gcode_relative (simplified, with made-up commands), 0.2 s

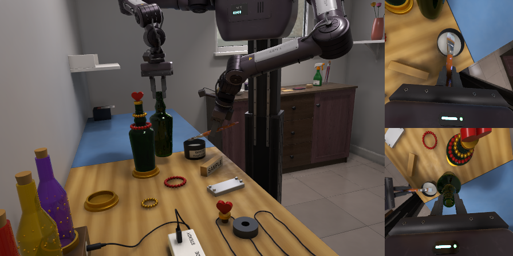R 331 -289 267, 0 0 -100, 35 -94 0, 26. L 245 -110 113, -11 -39 -91, -96 -19 20, 10. Base. Camera 1203 327 429, -84 -47 -27, -47 88 -6

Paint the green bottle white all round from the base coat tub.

T1 G91 G1 X0.0 Y0.0 Z0.0 A0.0 B0.0 C0.0 S0.0
T2 G91 G1 X-0.3 Y2.8 Z2.5 A-2.4 B-0.4 C0.7 S0.0
